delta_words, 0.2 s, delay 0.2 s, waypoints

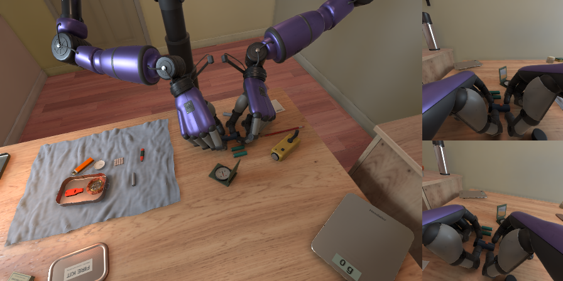R 1 665 567, 45 89 5, 10 0 -99, 17, tips 30 51 196, 30 113 198, 11 76 130, -17 70 116, -38 68 104. L 48 664 569, -49 80 -35, -46 10 88, 11, tips 30 -55 195, 30 -108 198, 11 -79 110, -18 -76 98, -39 -73 89. Camera 672, -6 76 65, 100 7 0

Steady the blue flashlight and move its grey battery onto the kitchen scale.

R right 1 down 1 tipaway 0 open 1t500502500i500498500m500500500r500500500l501500499 L left 1 tipleft 1 close 11t500494498i501507497m500500501r500500500l501500500
